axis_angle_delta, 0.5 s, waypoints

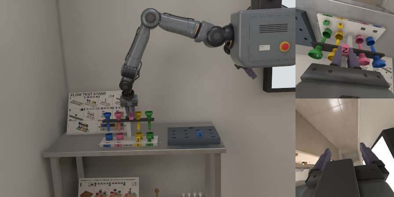R 214 -22 367, -11 -57 -81, 98 -18 0, 94. L 140 705 190, 37 -4 -93, 9 100 -1, 21. Camera -1440 618 606, 98 -1 -20, -2 -100 -5

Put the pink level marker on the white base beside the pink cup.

right position: 0.0 0.0 0.0
left position: 0.4 6.5 -9.6; rotation: 0.87 -0.49 0.01 0.2; gripper: 1.5
